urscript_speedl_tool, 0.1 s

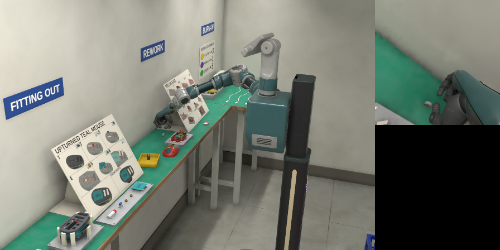R -121 833 2179, 0 100 1, -94 0 35, 5, tips 17 32 107, 18 62 108, 6 43 74, -10 40 66, -21 39 59. Base. Camera 1656, 0 35 94, 100 -1 0

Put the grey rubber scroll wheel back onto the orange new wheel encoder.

speedl(in_tool([-0.004, -0.002, 0.058, 0.02, -0.01, -0.32]), a=5)
rq_move(241)
set_thumb([0.000, 0.000, 0.000])
set_index([0.000, 0.000, 0.000])
set_middle([0.000, 0.000, 0.000])
set_ring([0.000, 0.000, 0.000])
set_little([0.000, 0.000, 0.000])
set_base([0.000, 0.000, 0.00])
